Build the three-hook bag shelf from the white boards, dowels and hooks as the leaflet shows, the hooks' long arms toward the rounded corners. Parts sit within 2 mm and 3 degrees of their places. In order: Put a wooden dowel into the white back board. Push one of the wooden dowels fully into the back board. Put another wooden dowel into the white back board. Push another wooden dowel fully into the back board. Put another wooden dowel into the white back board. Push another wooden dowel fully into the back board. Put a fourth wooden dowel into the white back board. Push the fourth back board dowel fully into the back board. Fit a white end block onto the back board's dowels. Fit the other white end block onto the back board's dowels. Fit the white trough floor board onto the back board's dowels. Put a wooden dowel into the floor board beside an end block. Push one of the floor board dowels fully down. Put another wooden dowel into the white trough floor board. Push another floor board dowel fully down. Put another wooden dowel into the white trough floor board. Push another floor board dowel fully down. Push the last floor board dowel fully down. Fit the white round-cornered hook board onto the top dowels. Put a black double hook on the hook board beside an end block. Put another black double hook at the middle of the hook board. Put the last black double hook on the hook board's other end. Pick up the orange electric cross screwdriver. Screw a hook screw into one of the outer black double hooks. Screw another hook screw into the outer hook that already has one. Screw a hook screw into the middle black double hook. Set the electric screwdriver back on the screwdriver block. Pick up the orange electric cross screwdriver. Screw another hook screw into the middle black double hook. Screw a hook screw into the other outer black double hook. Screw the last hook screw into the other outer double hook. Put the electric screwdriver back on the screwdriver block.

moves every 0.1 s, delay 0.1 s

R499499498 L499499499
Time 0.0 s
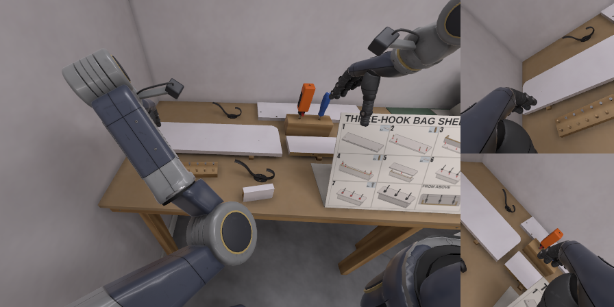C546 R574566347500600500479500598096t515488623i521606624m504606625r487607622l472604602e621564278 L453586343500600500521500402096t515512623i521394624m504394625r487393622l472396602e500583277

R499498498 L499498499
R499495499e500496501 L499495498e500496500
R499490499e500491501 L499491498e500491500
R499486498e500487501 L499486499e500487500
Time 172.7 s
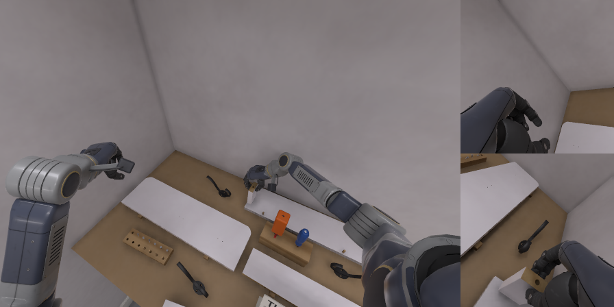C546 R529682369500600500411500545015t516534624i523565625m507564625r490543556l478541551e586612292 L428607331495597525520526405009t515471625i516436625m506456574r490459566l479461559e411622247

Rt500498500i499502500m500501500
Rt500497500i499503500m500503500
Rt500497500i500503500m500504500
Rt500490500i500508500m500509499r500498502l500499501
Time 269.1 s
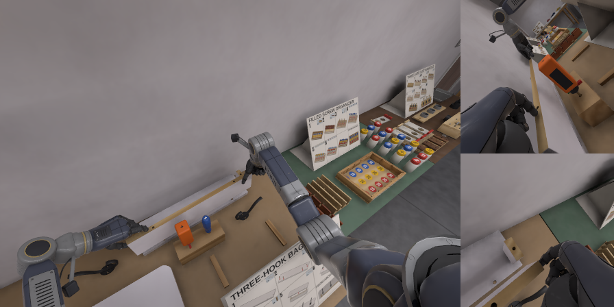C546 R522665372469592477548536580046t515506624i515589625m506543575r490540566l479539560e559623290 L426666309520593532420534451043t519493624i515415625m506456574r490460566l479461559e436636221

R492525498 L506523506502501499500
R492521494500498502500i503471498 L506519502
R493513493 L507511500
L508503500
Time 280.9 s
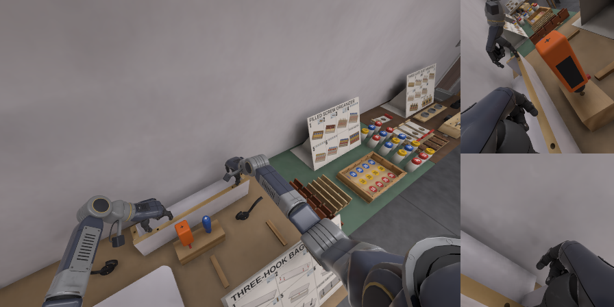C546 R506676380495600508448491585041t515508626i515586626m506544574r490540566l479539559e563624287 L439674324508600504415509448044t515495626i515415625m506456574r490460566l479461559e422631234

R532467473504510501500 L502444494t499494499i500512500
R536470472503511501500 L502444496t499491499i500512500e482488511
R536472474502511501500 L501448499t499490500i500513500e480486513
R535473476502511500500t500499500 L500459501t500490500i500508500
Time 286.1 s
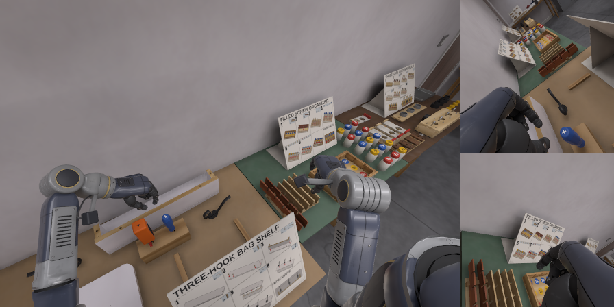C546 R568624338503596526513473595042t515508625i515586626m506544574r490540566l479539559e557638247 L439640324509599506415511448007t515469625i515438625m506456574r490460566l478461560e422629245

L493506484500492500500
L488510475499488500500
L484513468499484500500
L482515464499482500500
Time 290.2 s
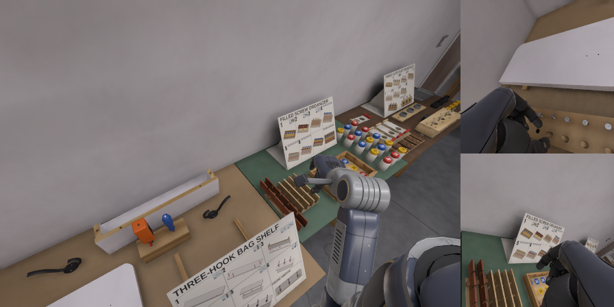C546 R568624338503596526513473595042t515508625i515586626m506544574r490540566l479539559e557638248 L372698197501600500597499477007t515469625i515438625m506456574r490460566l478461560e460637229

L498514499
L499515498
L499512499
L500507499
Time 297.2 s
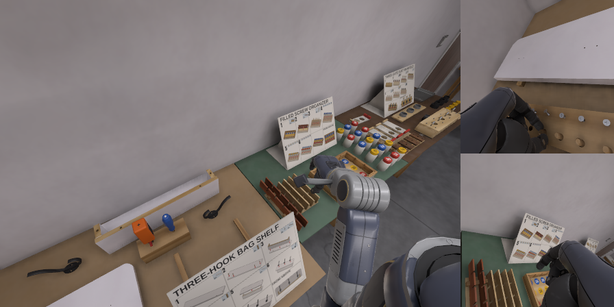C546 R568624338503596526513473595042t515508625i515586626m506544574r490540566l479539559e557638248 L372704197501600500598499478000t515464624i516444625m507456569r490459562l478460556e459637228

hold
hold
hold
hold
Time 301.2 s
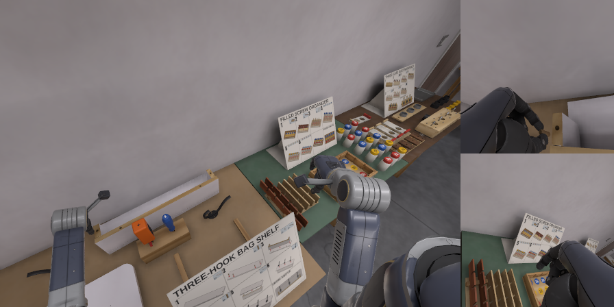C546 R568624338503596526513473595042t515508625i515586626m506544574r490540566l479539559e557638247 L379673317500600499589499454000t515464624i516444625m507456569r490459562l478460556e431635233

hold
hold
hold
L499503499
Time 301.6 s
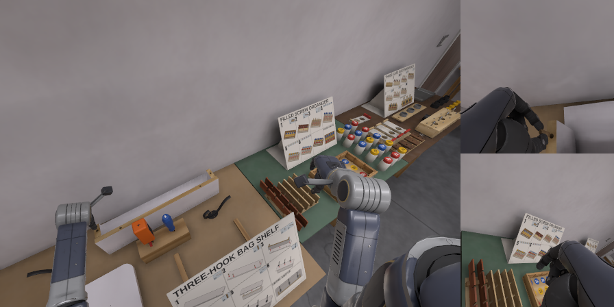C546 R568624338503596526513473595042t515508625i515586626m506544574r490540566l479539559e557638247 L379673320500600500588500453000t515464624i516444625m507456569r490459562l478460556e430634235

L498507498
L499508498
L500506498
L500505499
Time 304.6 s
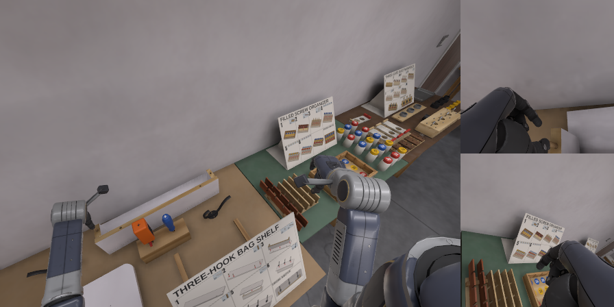C546 R568624338503596526513473595042t515508625i515586626m506544574r490540566l479539559e557638247 L375674322500600500588500453009t515471625i515436625m506457574r490459566l479461559e428633237

L501512498
L501515498
L501518499
L500520498
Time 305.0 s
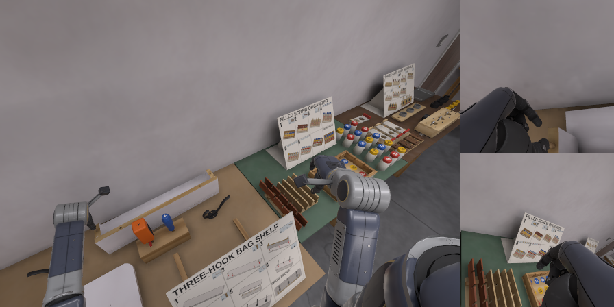C546 R567624338503596526514473595042t515508625i515586626m506544574r490540566l479539559e556638248 L374676323500600501588500453009t514471624i515436625m506457574r490459566l479461559e426633238

L500523497t503500500
L499526497
L499527497t504500501
L499526497t505499502
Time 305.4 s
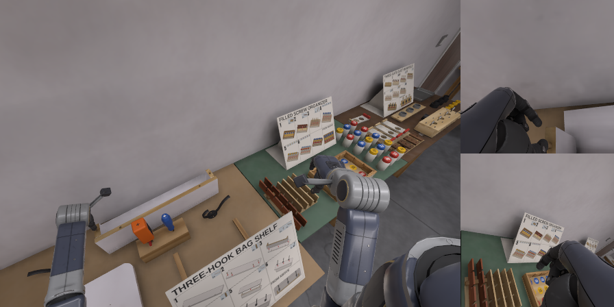C545 R567624338503596527514473595042t515508625i515586626m506544574r490540566l479539559e555638249 L373678324500600501588501453009t513471623i515436625m506457574r490459566l479461559e426633239

hold
Lt506499502
hold
L499523497t507500502
L500512497
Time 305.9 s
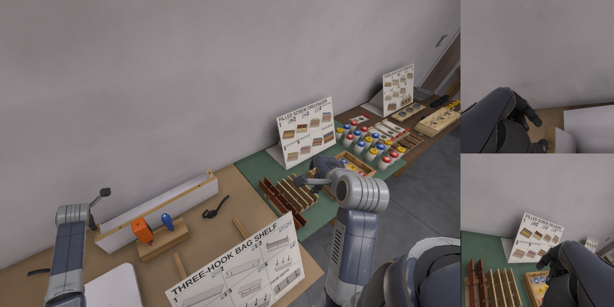C545 R567624338503596527514473595042t515508625i515586626m506544574r490540566l479539559e555638249 L373678324500600501588500453009t513471624i515436625m506457574r490459566l479461559e425633239

L500501496
L499494489500498500500t506501501
L500489477500497501500t502499500
L502489460501495501500t497499499i500501500
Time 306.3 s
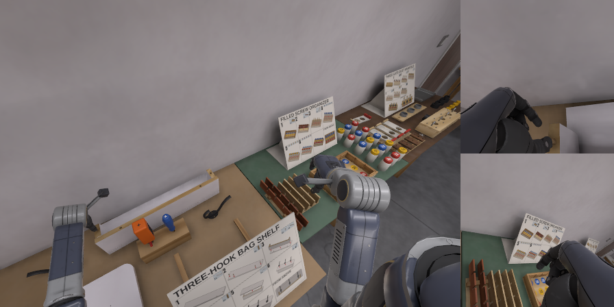C546 R568623338504596526513474596042t515508625i515586626m506544574r490540566l479539559e558638247 L375676319501600499589499454009t520470625i515436625m506457574r490459566l479461559e430634235

L504494447501494501500t496499499
L503498443500494501500t497500499
L502499444500493500500t498500500
L500501446500493500500
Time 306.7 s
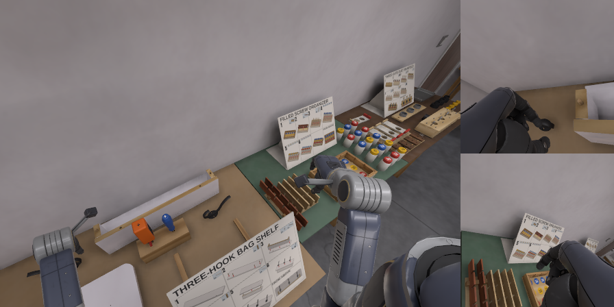C546 R568623338503596526514473595042t515508625i515586626m506544574r490540566l479539559e557638248 L375674298500600500593500462007t516469624i516437625m506457574r490459566l479461559e442638226

L500501447499494500500
L501500446499494500500
L502500444500494500500
L501500444500494500500e535493500
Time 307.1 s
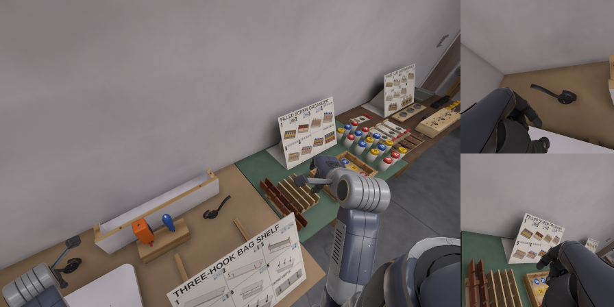C546 R568624338504596526513474595042t515508625i515586626m506544574r490540566l479539559e557638247 L376674274500600500596500472007t515469625i516437625m506457574r490459566l479461559e460637219

L501500445499494500500
L501501446499493500500
L501503446500493500500
L501508446500494500500
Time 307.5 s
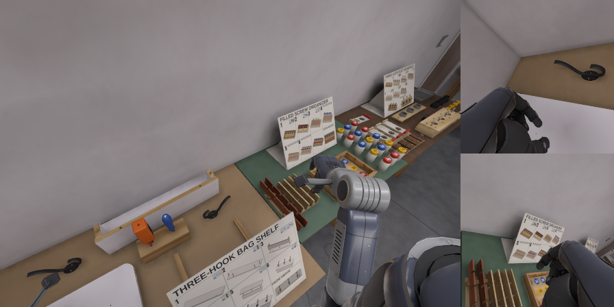C546 R568624338503596526514473595042t515508625i515586626m506544574r490540566l479539559e557638248 L376674251500600500598500481007t515469625i516437625m506457574r490459566l479461559e474634220

L501513447500494500500
L501519449500493500500
L501523450500493500500e503499509
L501527451500493500500e499500509
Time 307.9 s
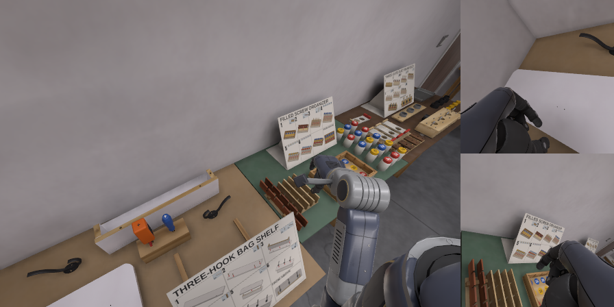C546 R568624338503596526513473595042t515508625i515586626m506544574r490540566l479539559e557638248 L377681228500600500600500491007t515469625i516437625m506457574r490459566l479461559e480632223

L501528454500494500500e495502507
L501527457499494500500
L500525460499494500500
L501519470500496500500
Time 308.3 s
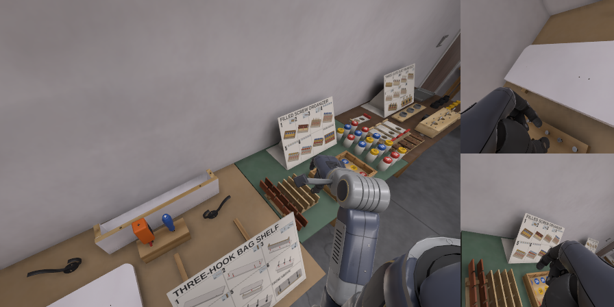C546 R568624338503596526513473595042t515508625i515586626m506544574r490540566l479539559e557638248 L378693208500600500600500500007t515469625i516437625m506457574r490459566l479461559e478633226

L501512480500497500500
L501506490
hold
L500500499
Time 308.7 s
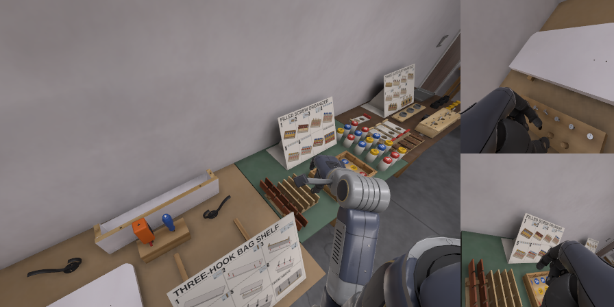C546 R568624338503596526513473595042t515508625i515586626m506544574r490540566l479539559e557638248 L378698201500600500600500504007t515469625i516437625m506457574r490459566l479461559e475634227

hold
L500501499
L500508499
L499515500500501501500
L499515500
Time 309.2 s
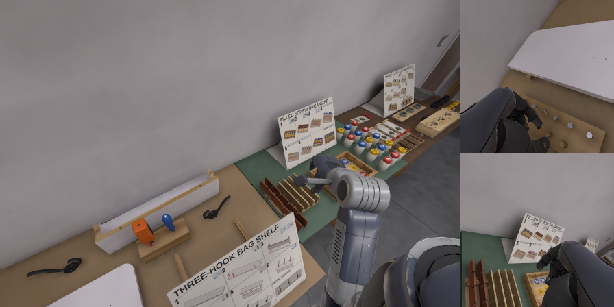C546 R568624338503596526513473595042t515508625i515586626m506544574r490540566l479539559e557638248 L378700201500600500600500504007t515469625i516437625m506457574r490459566l479461559e475634227

L500511499
L500506499
hold
hold
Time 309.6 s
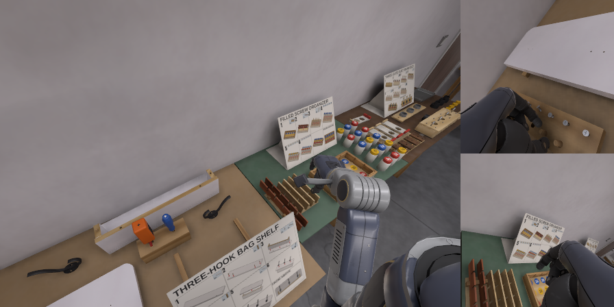C546 R568624338503596526513473595042t515508625i515586626m506544574r490540566l479539559e557638248 L378704201500600500600500503007t515469625i516437625m506457574r490459566l479461559e474634226

Lt500495500i500503501
hold
Li500505500
Lt500496499i500505499m500500499
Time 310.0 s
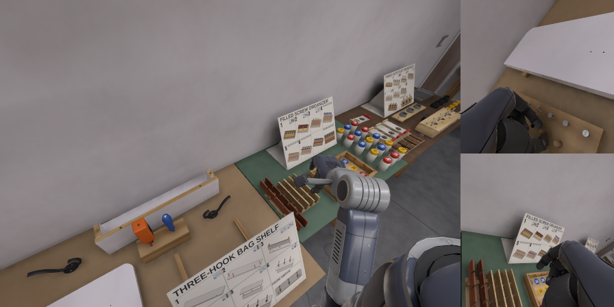C546 R568624338503596526513473595042t515508625i515586626m506544574r490540566l479539559e557638248 L377704201499600500600501503002t515465625i516439626m506457574r490459566l479461559e474634226

Lt500499500i500503500m501500500
Li500501500
Lt500501500
hold
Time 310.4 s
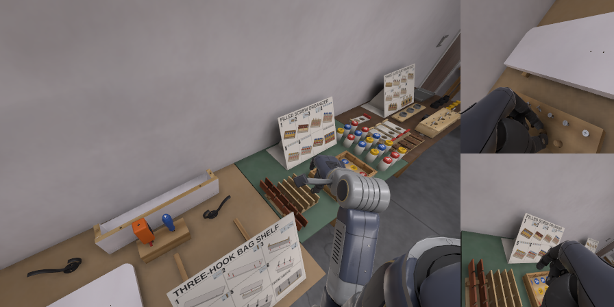C546 R568624338503596526513473595042t515508625i515586626m506544574r490540566l479539559e557638248 L378704201499600500600501503000t515464625i516442626m507457574r490459566l479461559e474634226

Lm499500500
hold
Lt500499500i500502500
Lt501496499i501505499m500500499r500500499l500500499
Lm500500497r500500498l500500498
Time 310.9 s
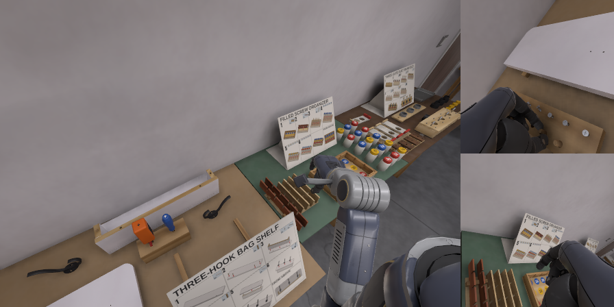C546 R568624338503596526513473595042t515508625i515586626m506544574r490540566l479539559e557638248 L378704201500600500600500503000t515464624i516443626m506457574r490459566l479461559e474634226

Lt500496499r500500497l500500497
Lt500496499m500500497r500500497
Lm500500498
hold
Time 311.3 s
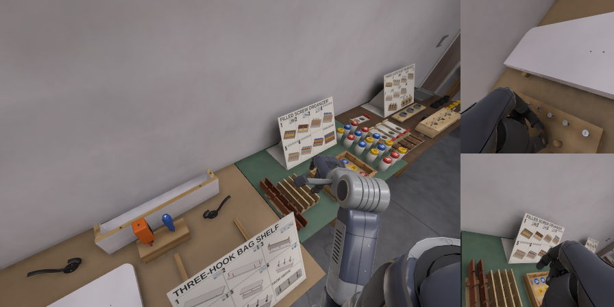C546 R568624338503596526513473595042t515508625i515586626m506544574r490540566l479539559e557638248 L378704201499600500600501503000t515463624i516444626m506457571r490460563l479461557e474634226

Lm500500499
hold
hold
hold
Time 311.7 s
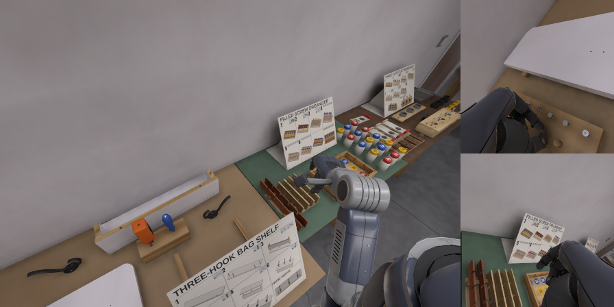C546 R568624338503596526513473595042t515508625i515586626m506544574r490540566l479539559e557638248 L378704201499600500600501503000t515463624i516444626m506457570r490460562l479461556e474634226

hold
hold
L500501500
hold
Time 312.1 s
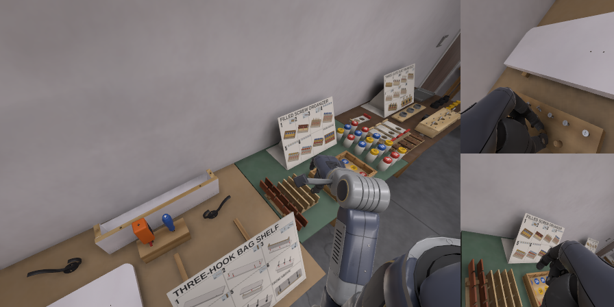C546 R568624338503596526513473595042t515508625i515586626m506544574r490540566l479539559e557638248 L378704201499600500600501503000t515463624i516444626m506457570r490460562l479461556e474634226

hold
hold
hold
hold
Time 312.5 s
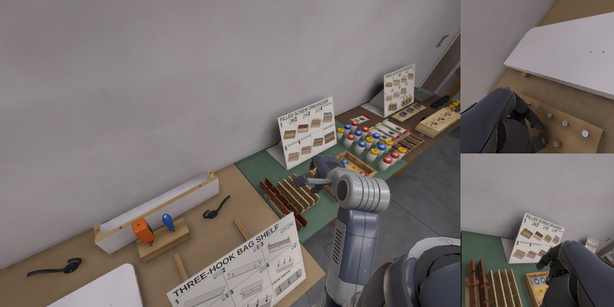C546 R568624338503596526513473595042t515508625i515586626m506544574r490540566l479539559e557638248 L377704202499600500600501503000t515463624i516444626m506457570r490460562l479461556e473634226

hold
L500495499
L500490499
L500488499
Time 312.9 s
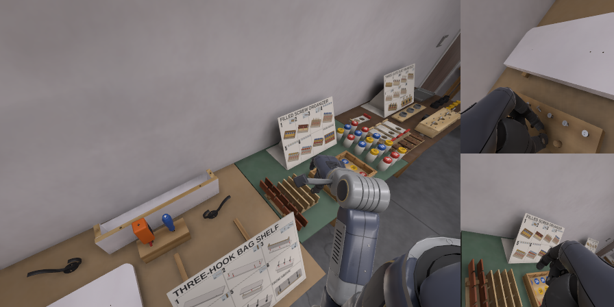C546 R568624338503596526513473595042t515508625i515586626m506544574r490540566l479539559e557638248 L377704202499600500600501503000t515463624i516444626m506457570r490460562l479461556e474634226

L500486499
L500482499
L500477500
L502475508500502500500
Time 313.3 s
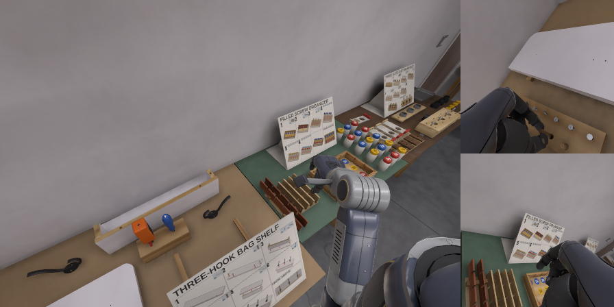C546 R568624338503596526513473595042t515508625i515586626m506544574r490540566l479539559e557638248 L377697202499600500600501503000t515463624i516444626m506457570r490460562l479461556e475634226

L504474518500505500500
L506475532500509500500
L508477543500511499500e514494497
L509478547500512499500
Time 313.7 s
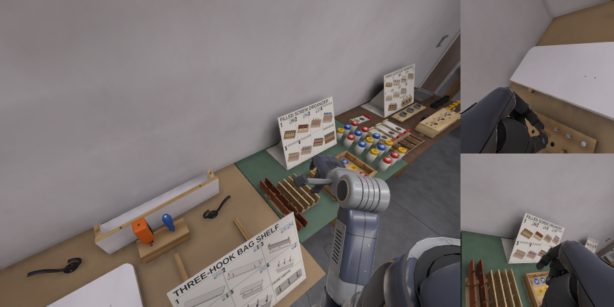C546 R568624338504596526513473595042t515508625i515586626m506544574r490540566l479539559e557638248 L379686210499600500600501496000t515463624i516444626m506457570r490460562l479461556e480632225

L509479548501513500500
L509481549501514500500
L509483549501514500500
L509488550501513500500
